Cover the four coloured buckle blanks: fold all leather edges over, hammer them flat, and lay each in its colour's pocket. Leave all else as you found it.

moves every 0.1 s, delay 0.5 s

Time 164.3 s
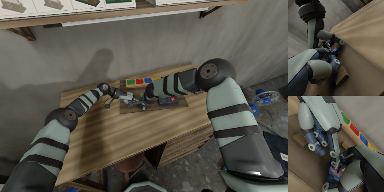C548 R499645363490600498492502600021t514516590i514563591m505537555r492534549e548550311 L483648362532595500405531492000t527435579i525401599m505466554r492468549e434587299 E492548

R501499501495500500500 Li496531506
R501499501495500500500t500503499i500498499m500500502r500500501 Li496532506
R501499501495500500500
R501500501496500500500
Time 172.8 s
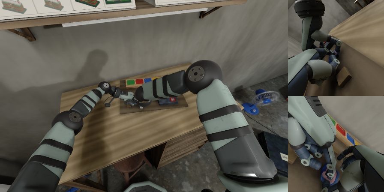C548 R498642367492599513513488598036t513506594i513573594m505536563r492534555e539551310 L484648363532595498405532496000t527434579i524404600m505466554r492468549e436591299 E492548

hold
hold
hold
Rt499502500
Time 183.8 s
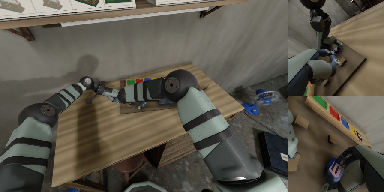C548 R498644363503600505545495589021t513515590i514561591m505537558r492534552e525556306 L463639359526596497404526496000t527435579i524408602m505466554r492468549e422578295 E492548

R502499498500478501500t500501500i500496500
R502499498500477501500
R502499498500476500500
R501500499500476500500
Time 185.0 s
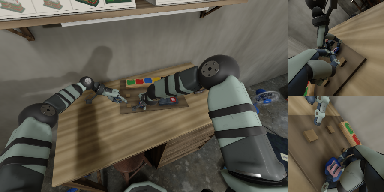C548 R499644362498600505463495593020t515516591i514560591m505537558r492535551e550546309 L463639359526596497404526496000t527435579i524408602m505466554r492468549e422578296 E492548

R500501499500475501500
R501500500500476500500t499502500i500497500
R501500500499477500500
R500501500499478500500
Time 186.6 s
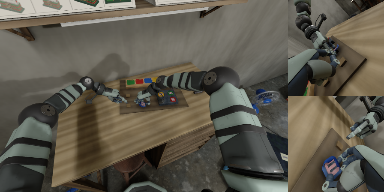C548 R499643362495600501400495505017t514518591i514558592m505537558r492535551e555558312 L463639359526596497404526496000t527435579i524408602m505466554r492468549e422578295 E492548

R499501503500486500500
R499502503500486500500
R499502503499487500500t500503499i501497499
R499500502499488500500i500498499
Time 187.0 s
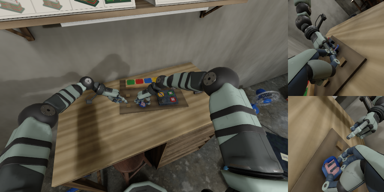C548 R499643363495600500400495504017t514518591i514558592m505537558r492535551e555559313 L463639359526596497404526496000t527435579i524408602m505466554r492468549e422578295 E492548

R499500500500492500500i500498500
hold
Ri500501500m500500501r500500501
R499500498500500500500t499498500i499504500m500500503r500499503
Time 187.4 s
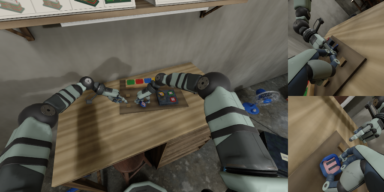C548 R499644364495600499402495482015t514519590i514556591m505537558r492535551e552566314 L463639359526596497404526496000t527435579i524408602m505466554r492468549e422578295 E492548

Rt499497501i499506500m500500502r500499504
Rm500500502r500499504
Rt500498501i500503500m500500503
Rt500498500i500502500m500500502
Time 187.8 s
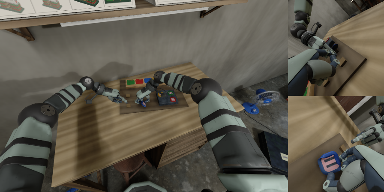C548 R498644365495600499403495474013t514520590i515555591m505537558r492535551e550569314 L463639359526596497404526496000t527435579i524408602m505466554r492468549e422578295 E492548

R501499498t500496500i500504500m500500503
Rt500497500i500502500m500500501
R501497499t499496500i499504500
Ri499504500
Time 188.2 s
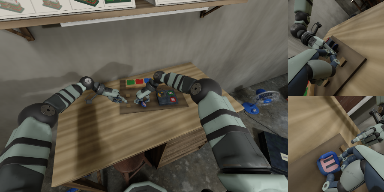C548 R498644365495600499403495474019t513517590i514560591m505537560r492534555e550570314 L463639359526596497404526496000t527435579i524408602m505466554r492468549e422578295 E492548

hold
Rt500499500
R500497498t500497500i500503500
R500496498
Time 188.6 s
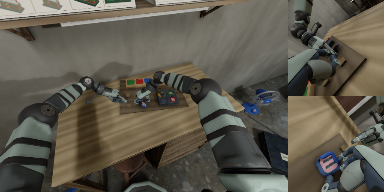C548 R498644364495600499403495474024t513514591i514564591m505537563r492533556e550569314 L463639359526596497404526496000t527435579i524408602m505466554r492468549e422578295 E492548

R500494498
R501491498t500499500
R501487498
R501486498
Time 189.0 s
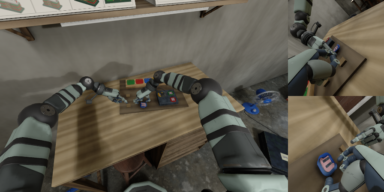C548 R498644365495600499403495474028t513512591i513567591m505537563r492533556e550569314 L463639359526596497404526496000t527435579i524408602m505466554r492468549e422578295 E492548

R500490498
hold
R500499499
hold
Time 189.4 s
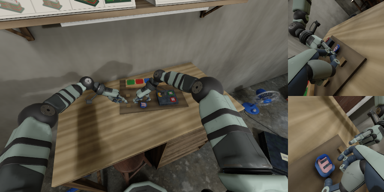C548 R498641365495600499403495474031t513509591i513570591m505537563r492533556e551566314 L463639359526596497404526496000t527435579i524408602m505466554r492468549e422578295 E492548

hold
R501499497499511500500t500498501i500502502 L503499498
R502500496498523500500t501497503i499503503 L506498499
R503500495498528500500i500502503 L508498499501500500500
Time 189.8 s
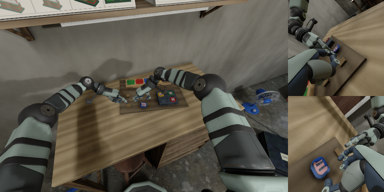C548 R498638364495600499403495474031t513509591i513570591m505537563r492533556e551565313 L463639359526596497404526496000t527435579i524408602m505466554r492468549e422578295 E492548

R502500495499528500500e514481495 L508498499
R502500496499528500500t499500501 L508498499
R501500497498528499500t499500500 L508498499501500500500
R501500497498527499500 L508498499
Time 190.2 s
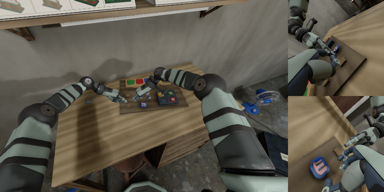C548 R498638364495600498401495485033t513508591i513571592m505537563r492533556e554560312 L463639359526596497404526496000t527435579i524408602m505466554r492468549e422578295 E492548

R501500496498527500500 L507499500501500499500
R502500496498528500500 L507499500
R502500497498528500500 L507499499
R501500497499528499500 L507498499501500500500
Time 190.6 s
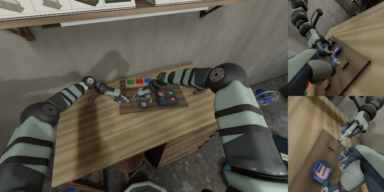C548 R499638363494600498404494526035t513506594i513572595m505537563r492533556e559551310 L466638360526596498404526496000t527435579i524408602m505466554r492468549e424577296 E492548

R501500497499528499500 L507498499
R501500496498528500500 L506498499501500500500
R501500496498528500500e488498500 L506499499
R501501497498528500500 L506499499
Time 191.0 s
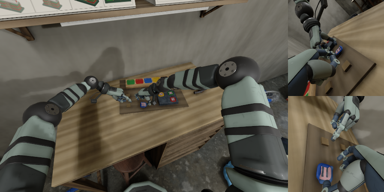C548 R499638362492600497422496563035t513506594i513572595m505537563r492533556e559546308 L469638360527596499404527496000t527435579i524408602m505466554r492468549e425577296 E492548

R501501497498527500500 L506499499501500499500
R501501496498528499500 L505499499
R501500496498526499500 L505499499
R501499497499517500500
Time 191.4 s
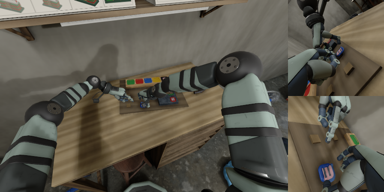C548 R500639361491600497454498589035t513506594i513572595m505537563r492533556e555543307 L472638361527596500404527497000t527435579i524408602m505466554r492468549e427577297 E492548

hold
hold
hold
R499503499504500500500
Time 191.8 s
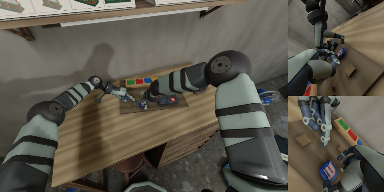C548 R500639360490599498493501600035t513506594i513572595m505537563r492533556e546543307 L474638361528596500404528497000t527435579i524408602m505466554r492468549e428578297 E492548

R498507499507500500500
R498509499506500500500
R500508500
R501505502
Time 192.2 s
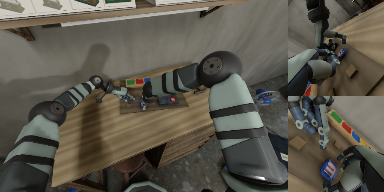C548 R500639360490599499503502600035t513506594i513572595m505537563r492533556e545543307 L475638361528596500404528497000t527435579i524408602m505466554r492468549e428578297 E492548

R501501504
R500500504
R500499504
R500499505
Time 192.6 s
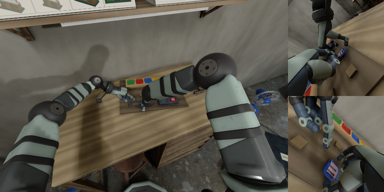C548 R499642360490599506503495600035t513506594i513572595m505537563r492533556e543546307 L475638361528596500404528497000t527435579i524408602m505466554r492468549e428578297 E492548

R501499505
R501500504
R501499503
hold
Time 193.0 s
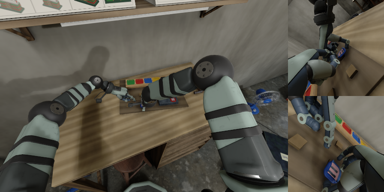C548 R499643362490599506503495600035t513506594i513572595m505537563r492533556e543547308 L475638361528596500404528497000t527435579i524408602m505466554r492468549e428578297 E492548

hold
R500499497
R500498494
R500494493
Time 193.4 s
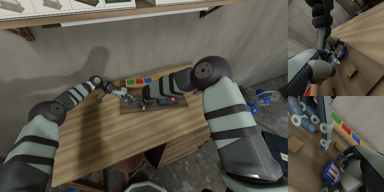C548 R500643364490599506503495600035t513506594i513572595m505537563r492533556e543547308 L475638361528596500404528497000t527435579i524408602m505466554r492468549e428578297 E492548

R501491494
R501490496
R500491498
R500494499
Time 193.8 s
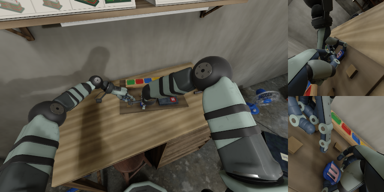C548 R500643364490599506503495600035t513506594i513572595m505537563r492533556e543547308 L475638361528596500404528497000t527435579i524408602m505466554r492468549e428578297 E492548

hold
hold
hold
R501502499498500500500 L510503498
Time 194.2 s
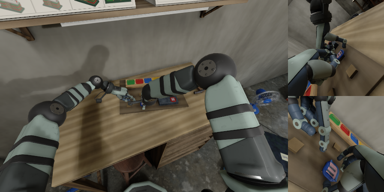C548 R500639362490599506503495600035t513506594i513572595m505537563r492533556e544544307 L475638361528596500404528497000t527435579i524408602m505466554r492468549e428578297 E492548

R502505498496500500500 L520508498
R502507499495500500500 L526511499
R502506499495499500500 L525511499
R501507499496499500500 L518511499
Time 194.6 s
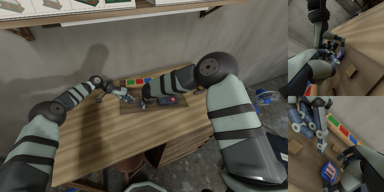C548 R500639362490599506503495600035t513506594i513572595m505537563r492533556e544544307 L475638361528596500404528497000t527435579i524408602m505466554r492468549e428578297 E492548

R500507499497500500500 L510511498
R499507499 L504509498
R500507499 L500508498
R500506499501500500500 L498509497
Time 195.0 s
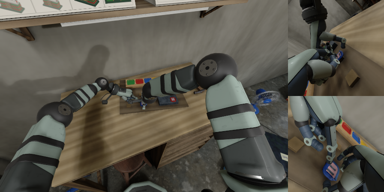C548 R500642362490599499502501600035t513506594i513572595m505537563r492533556e544545307 L484642362528596500404528497000t527435579i524408602m505466554r492468549e433581298 E492548

R500507498 L498512497i500502500
L499511498
Rt500503497i500497498 Li501505502
Rt500507497i500493498 Li500509504
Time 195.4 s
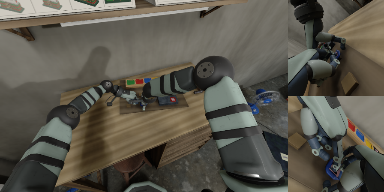C548 R500644363490599497502503600035t513506594i513572594m505537563r492533556e544547309 L486646362528596501404529497000t527435579i524406601m505466554r492468549e436585299 E492548

Ri500495498 Li500511505
Ri501494500 Li500512506
Rt501504500 Li499513506
Rt501504500 Li499514506
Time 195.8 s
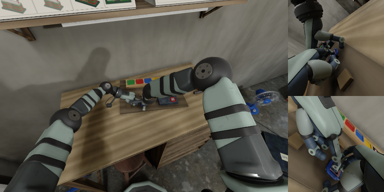C548 R500645363490599499503502600035t513507593i513571593m505537563r492533556e544548310 L486648363530595501405530497000t527435579i524400598m505466554r492468549e436588299 E492548

Ri500495501 Li499513505
Li499512505
Rt500497500 Li499513505
Rt500498500i500499500 Li499514505
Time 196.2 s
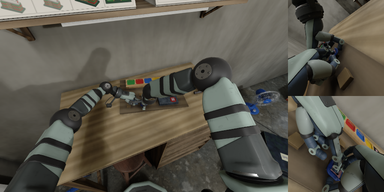C548 R500645363490599498502502600026t513513591i513568591m505537563r492533556e544548309 L486648363531595501405531497000t527435579i525401599m505466554r492468549e436588298 E492548

Rt500502499i501495499m500500498r500500499
Rt500507498i501492498m500500497r500500497 Li499515505
Rt500508498i501491498 Li499516505
Rt500507498i501491498m500500497 Li499517505
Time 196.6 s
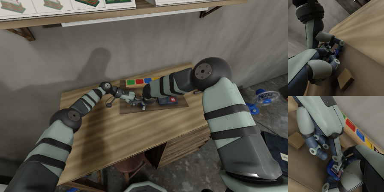C548 R500645363490599498502502600024t513514591i513566591m505537563r492533556e544548309 L486648363531595501405531497000t527435579i525402599m505466554r492468549e436588299 E492548

Rt501507499i501492499m500500497r500500498
R501499498501500500500t501507499i501493499r500500498 Li498517505
R501498497502500500500t501507499m500500497r500500498 Li498517506
R500497498t501508498i501492498r500500498 Li498518506
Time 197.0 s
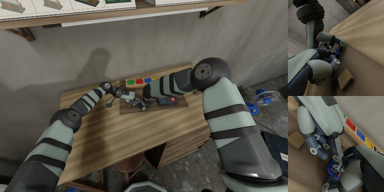C548 R500646363490599498502502600020t513517590i514563590m505537560r492534553e544549309 L486648363531595501405531497000t527435579i525403599m505466554r492468549e436588298 E492548

R500496499i501491498m500500497r500500498
R500495499r500500498 Li498520506
R500495499500500500500t500505499i501492498m500500498r500501498 Li497521506
R500494500498500500500t500503499i501493498m500501498
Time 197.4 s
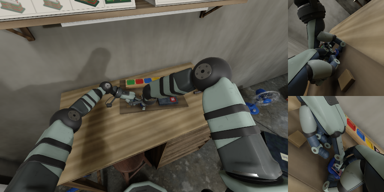C548 R500646362490599499502501600017t514520590i514561591m505537557r492534551e543548309 L486647363531595501405531497000t527435579i525404600m505466554r492468549e436588298 E492548

R500494500497500500500t500501499i501494498 Li497522506
R500494500498500501500t500500499i501495498m500501500r500501499 Li497523506
R500495500498500501500i501496498m500500502r500501500
R500495501497500500500t500499500m500499503r500500502 Li496524506
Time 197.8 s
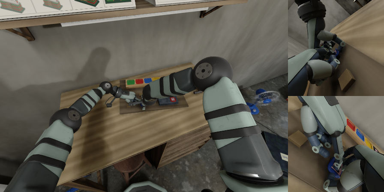C548 R500645362490600498502502600016t514521590i514562592m505537554r492534549e543548309 L486647362531595501405531497000t527435579i525404600m505466554r492468549e436588298 E492548

R500495501496500500500i500497498m500499503r500500503 Li496524506
R500496501496500501500m500499503r500499503 Li496525506
R500496501496500501500t500501500i500496499m500500503
R500496501496500500500t500499500i500497499m500500505r500499505
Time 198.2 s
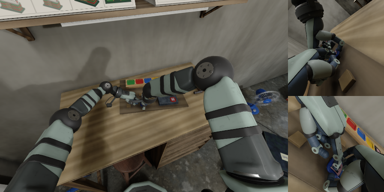C548 R500644362490599494502506600018t514520590i514562592m505538553r492535548e544547309 L486647362531595501405531497000t527435579i525405601m505466554r492468549e436588298 E492548

R500497500497500500500i501496499m500500505
hold
R500498500i501495498 Li497524505
Ri501495498
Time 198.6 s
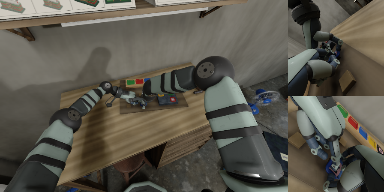C548 R500644362489599486502514599018t514519590i513564593m505537558r492534551e544548309 L486647363532595501405532498000t527435579i524406602m505466554r492468549e436588298 E492548

R500500500503500500500i500495498 L498511497i497525505
R500501499507500500500i500495499
R500501499509500500500
R500501499506500500500
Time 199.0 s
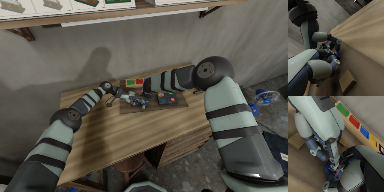C548 R500643362489598484502516599019t514518590i514562592m505536562r492534555e544548309 L486647363531595501405532497000t527435579i524407602m505466554r492468549e436588299 E492548

R499499499t500496500i500500499 L498501497
R499496499t499493500i500503499 L498484497
R500493499t499493500i499505499 L496474498i498523503
R500491498t499496500i499505500 L493474498i499515501
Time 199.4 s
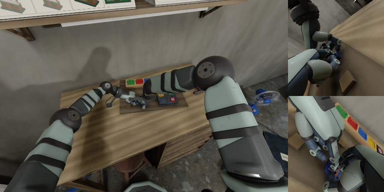C548 R500644363490599493502507600018t514518590i514561591m505536562r492534555e544547309 L486647363532595501405532497000t527435579i524407602m505466554r492468549e436588299 E492548

R500490498t500499500 L484482496i501493499
R501488499 L471490495i502484498
R501490500 L470496495i502484497
L484499496i501489498
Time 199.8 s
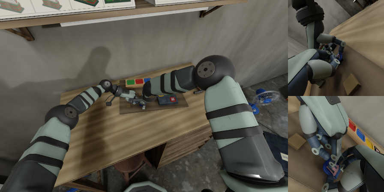C548 R500642362490599494502506600025t513513590i514563591m505536562r492534555e544546307 L485641362529596500404529497000t527435580i521428606m505466554r492468549e434580298 E492548

R500499499 Li501491497
hold
hold
hold
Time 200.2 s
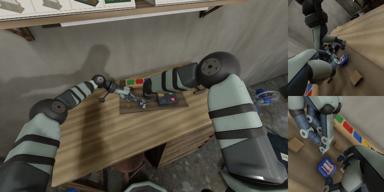C548 R500638362490599494502506600028t513511590i513567591m505536562r492534555e545543307 L476637361528596501404528497000t527435579i523416605m505466554r492468549e428576297 E492548

R496506499502504494500t500501500i500499500 L500499498
R493511499504507489500t500502500i500498500
R492513499503505491500t500501500i500499500e471517501
R496511499
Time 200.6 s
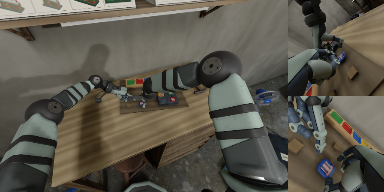C548 R500638362490599494502506600028t513511590i513567591m505536562r492534555e545543306 L475637361528596500404528497000t527435579i524408602m505466554r492468549e427575297 E492548

R501506499
R502501499
hold
Rt500501500i500499500
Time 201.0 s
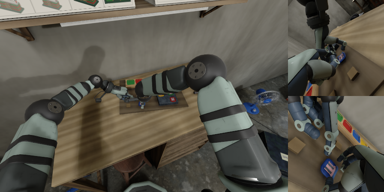C548 R498642362500600498509502600026t513513590i513565591m505536562r492534555e536547306 L475636361528596500404528497000t527435579i524407602m505466554r492468549e428575297 E492548

Rt501505500i501495500
Rt501508500i501492501
Rt501511500i501489501
Rt501507500
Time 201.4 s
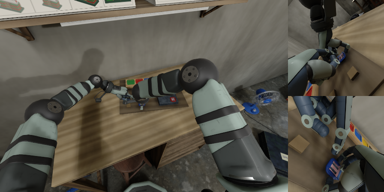C548 R498643362500600498509502600026t513513590i513565591m505536562r492534555e535548307 L475636361528596500404528497000t527435579i524407602m505466554r492468549e427575297 E492548

Rt500498499i500499498
Rt500500498i501496496m500500498r500500498
Rt500503498i501495496m500500497
Rr500500497
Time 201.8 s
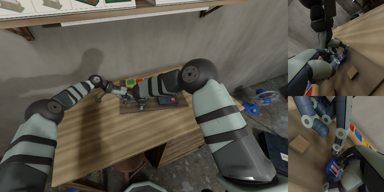C548 R498643362500600498509502600018t513518591i514560592m505536562r492534555e535548307 L475636361528596500404528497000t527435579i524407602m505466554r492468549e427575297 E492548

Rt501507498i501494499m500500497
Rm500500497r500500498
Rr500500498
Rm500500497r500500498
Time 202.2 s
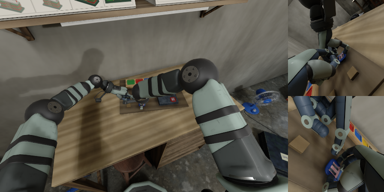C548 R498643362500600498509502600018t513517590i514558590m505537560r492534554e535548307 L475636361528596500404528497000t527435579i524407602m505466554r492468549e427575297 E492548

hold
R501496500t500505498m500500498r500500498
R501493500501499500500m500500498r500501498
R500494499501489500500
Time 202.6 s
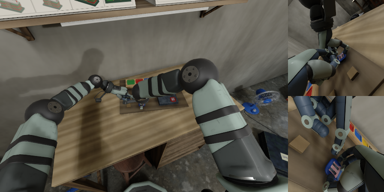C548 R498643362500600498509502600017t514518591i514559591m505537557r492534551e535548307 L475636361528596500404528497000t527435579i524407602m505466554r492468549e427575297 E492548

R500497498500478500500
R502498499500473501500t500506498m500501499r500501499 L499499498
R502498499500472501500 L496499498
R502498499499472500500 L495500498
R500498499499472500500 L494500498
